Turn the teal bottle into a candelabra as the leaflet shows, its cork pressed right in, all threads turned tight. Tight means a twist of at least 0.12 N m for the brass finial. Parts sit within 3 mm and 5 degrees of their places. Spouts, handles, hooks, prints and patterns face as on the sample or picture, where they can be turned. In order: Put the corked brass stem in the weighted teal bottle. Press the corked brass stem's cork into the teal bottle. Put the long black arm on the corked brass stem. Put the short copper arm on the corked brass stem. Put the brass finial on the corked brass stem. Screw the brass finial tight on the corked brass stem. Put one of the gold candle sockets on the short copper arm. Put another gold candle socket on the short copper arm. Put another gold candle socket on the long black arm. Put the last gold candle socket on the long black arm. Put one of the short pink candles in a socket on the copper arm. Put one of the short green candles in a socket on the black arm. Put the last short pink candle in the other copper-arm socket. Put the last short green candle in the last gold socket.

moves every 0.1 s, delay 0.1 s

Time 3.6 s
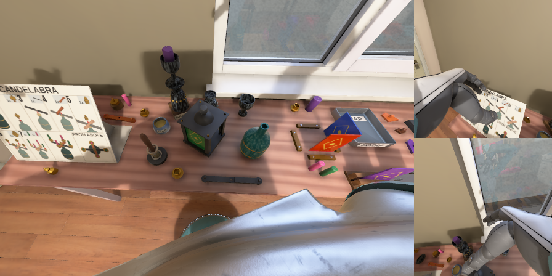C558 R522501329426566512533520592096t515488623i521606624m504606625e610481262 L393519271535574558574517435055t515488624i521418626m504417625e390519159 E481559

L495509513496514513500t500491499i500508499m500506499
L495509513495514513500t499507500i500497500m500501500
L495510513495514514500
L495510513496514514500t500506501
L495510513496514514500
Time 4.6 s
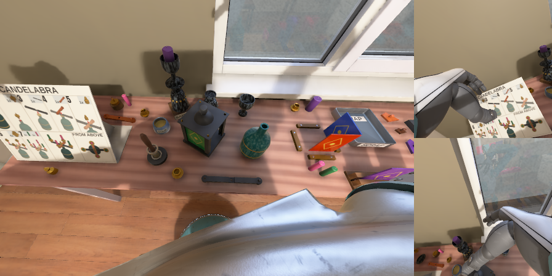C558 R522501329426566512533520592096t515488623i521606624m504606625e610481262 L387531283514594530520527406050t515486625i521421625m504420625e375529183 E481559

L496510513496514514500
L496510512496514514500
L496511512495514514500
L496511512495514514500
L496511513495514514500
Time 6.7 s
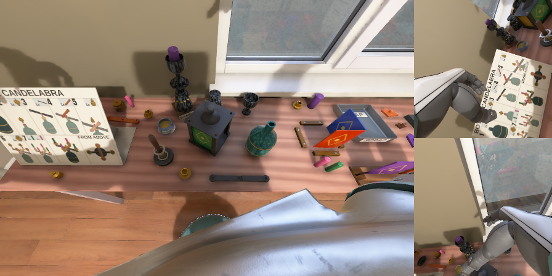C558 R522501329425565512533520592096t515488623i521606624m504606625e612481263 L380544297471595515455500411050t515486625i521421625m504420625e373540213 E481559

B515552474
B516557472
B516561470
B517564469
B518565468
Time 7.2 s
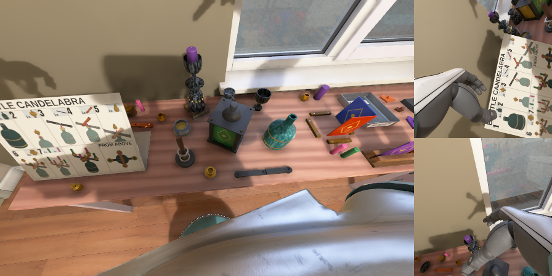C558 R522501329425566512533520592096t515488623i521606624m504606625e613481264 L380544297471595515455500411050t515486625i521421625m504420625e375540213 E481559

B519566468
B518565468
B517563469
B516560471
B516556473
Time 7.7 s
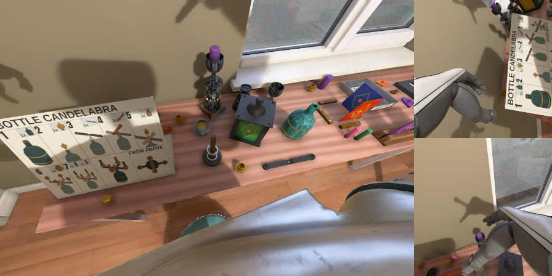C558 R522501329425566512533520592096t515488623i521606624m504606625e613481264 L380544297471595515455500411050t515486625i521421625m504420625e375540213 E481559

B514551475
B512544478
B510537482
B508529486
B505521490
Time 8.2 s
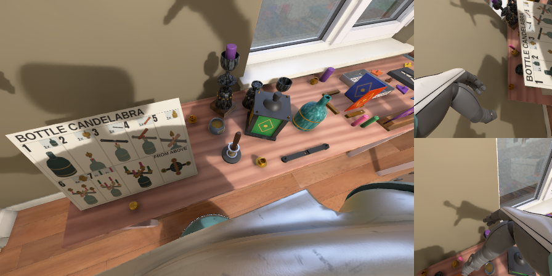C558 R522501329426566512533520592096t515488623i521606624m504606625e612481263 L380544297471595515455500411050t515486625i521421625m504420625e373540214 E481559

B503512494
hold
hold
hold
hold
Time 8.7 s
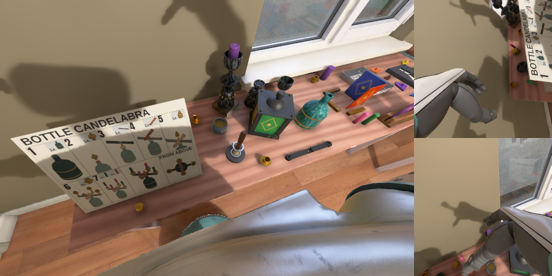C558 R522501329425566512533520592096t515488623i521606624m504606625e610481262 L380544297471595515455500411050t515486625i521421625m504420625e371540214 E481559

hold
hold
hold
E512488
E536464
E561438
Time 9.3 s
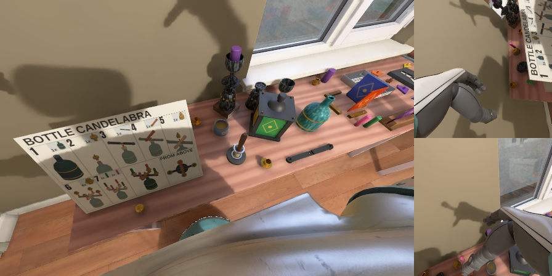C557 R524501328426566514535520591096t515488623i521606624m504606625e611482259 L382544300471595515453500412050t515486625i521421625m504420625e371541217 E483557

E572427
E560439
hold
hold
hold
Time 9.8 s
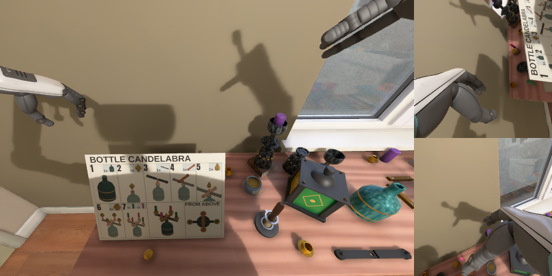C540 R552508314433566535560520577096t515488623i521606624m504606625e615488223 L408551328477595523429500429050t515486625i521421625m504420625e373547252 E499540

hold
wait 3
R501500500
R504498500
R510496499501500500500
R517493497502500499500
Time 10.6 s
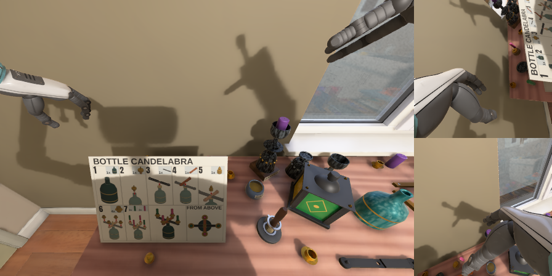C539 R554508313433566536561520577096t515488623i521606624m504606625e615489221 L409551329477595523429500430050t515486625i521421625m504420625e373547254 E500539

R524491496503500499500e510511489
R530490494504500499500e512515486
R535491493504499498500e516520486
R539492491504498498500e519526487
R542495490504497498500e520530488
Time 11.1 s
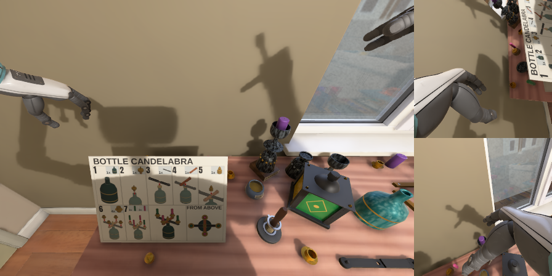C539 R569503310435565539561514578096t515488623i521606624m504606625e622496216 L409551329477595523428500430050t515486625i521421625m504420625e373548254 E500539

R542499489504495498500e520535491
R541503489504493497500e520538495
R538508491504491497500e519542500
R533512493504488496500e517542506
R525517495504485495500e515544514
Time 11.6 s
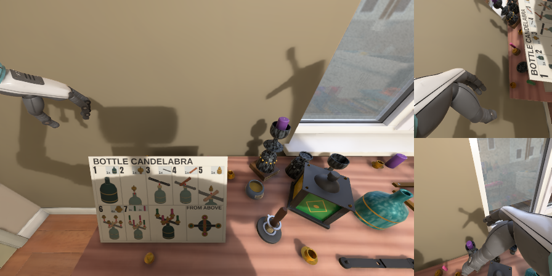C539 R590504305432564536551505586096t515488623i521606624m504606625e632515213 L409551329477595523428500430050t515486625i521421625m504420625e373547254 E500539

R517519499505482494500e512542521
R507521503505479492500e509540529
R497521507506475490500e504534537
R488520511507472487500e500528544 Le500501500
R479517514509470485500e495521550
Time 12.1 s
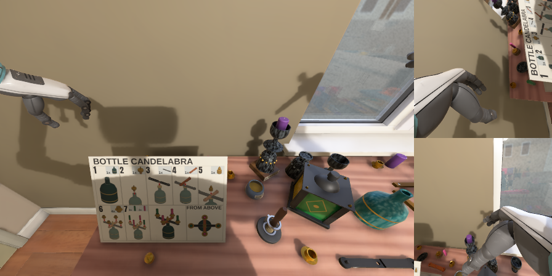C539 R594515305431571516515492599096t515488623i521606624m504606625e638536225 L409551329477595523429500430050t515486625i521421625m504420625e373547254 E500539

R470511514510468483500e490512553
R463507513511467481500e485503554
R458503514512467480500e480494554
R452503518512468482500e476489552
R447507524509472486500e471488551
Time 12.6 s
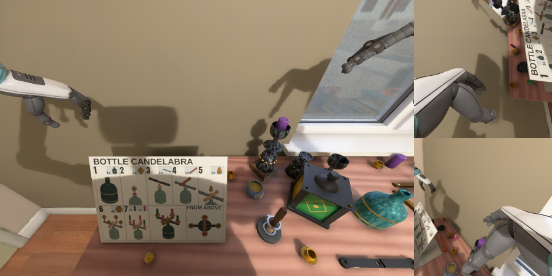C539 R577520312454589498454479586096t515488623i521606624m504606625e632541253 L409551329477595523429500430050t515486625i521421625m504420625e373548254 E500539

R444510527506477488500e468488547
R443511524505480489500e466486542
R445511519505481489500e467485534
R448510514505482489500e467485529
R453509510505485489500e468485524
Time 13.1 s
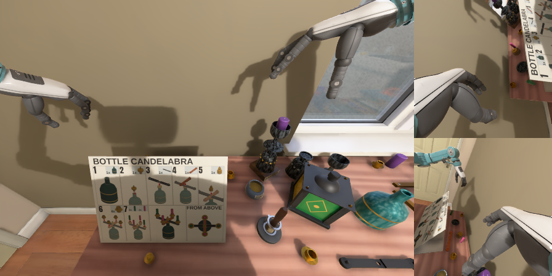C539 R550525324478597493419486558096t515488623i521606624m504606625e615534276 L409551329477595523429500430050t515486625i521421625m504420625e374548254 E500539

R459509508505487490500e471487520
R465508505505488491500e475489515
R471508504504490492500e479490511
R477505502504493494500
R483504501503495495500
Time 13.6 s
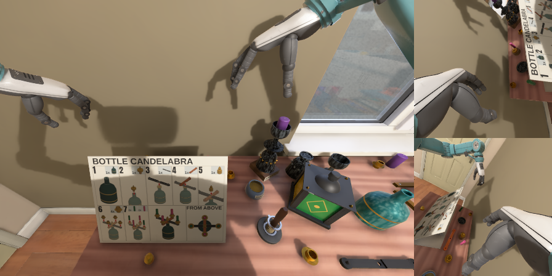C539 R531529327496600498407497538096t515488623i521606624m504606625e600526285 L409551329477595523429500430050t515486625i521421625m504420625e374548254 E500539

R490503501502497497500
R495501500501498499500
R499500500
R500500500500500500500
hold
hold
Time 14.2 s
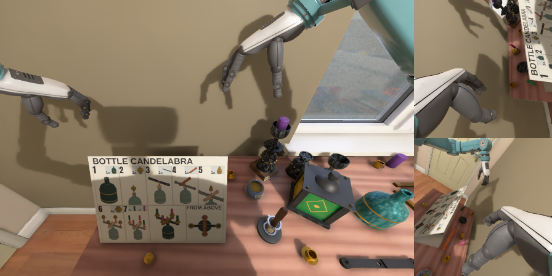C539 R527530327500600500406500533096t515488623i521606624m504606625e596525287 L409551329477595523429500430050t515486625i521421625m504420625e373548254 E500539

R495510503t500503501i500497501m500497500
R489521506t500508501i500492501m500491500
R482533510t500512501i500489501m500488500
R477541513t500511500i500488500m500488500e492517507
R474546514t500511500i500489500m500488500
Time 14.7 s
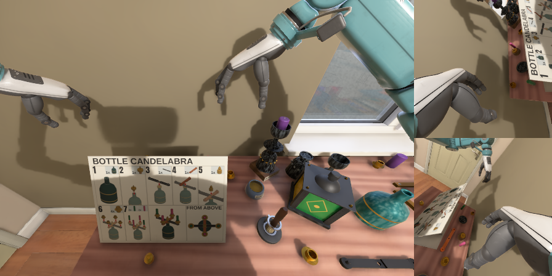C539 R522540330500600500406500534084t515497625i521596626m504597625e594529289 L409551329477595523429500430050t515486625i521421625m504420625e373548254 E500539

R474547514t500512500i500489500m500488500
R474547515t500513500i500488500m500488500
R474547515t500502500i500500499m500499500
R474547515t500511499i500494499m500497499
R474547515t500501500i500498500m500498500
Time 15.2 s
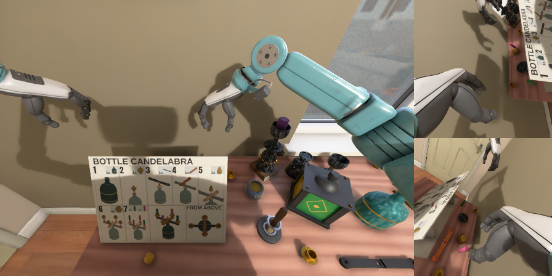C539 R508565338500600500406500534057t515511624i521583625m504583625e587541293 L409551329477595523429500430050t515486625i521421625m504420625e373548254 E500539

R474547515t500504500i500494500m500495500e478519505
R474547514t500501500m500495500e477518504
R475547514t501513498i500492499
R476547513t500501500i500499500
R482547511t500508499i500494500m500497500
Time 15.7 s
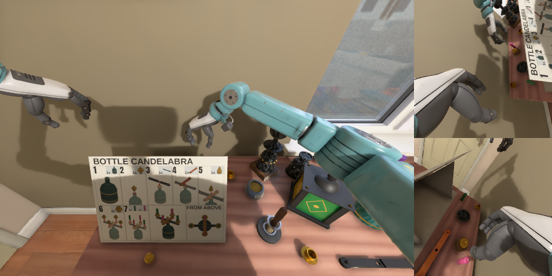C539 R495590346500600500406500534041t516520624i521575625m504578625e575552296 L409551329477595523429500430050t515486625i521421625m504420625e373548254 E500539

R488545507t499495501i500503501m500500501
R494536503
R498524501m500501500
R500512500
hold
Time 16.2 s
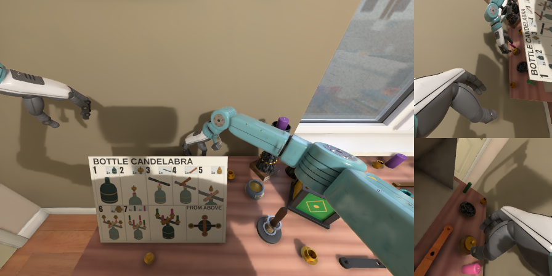C539 R490608348500600500406500534045t515517624i521577626m504577625e567562295 L409551329477595523429500430050t515486625i521421625m504420625e373548254 E500539

hold
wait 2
R500507501
R500514501
R500519501
R500519501
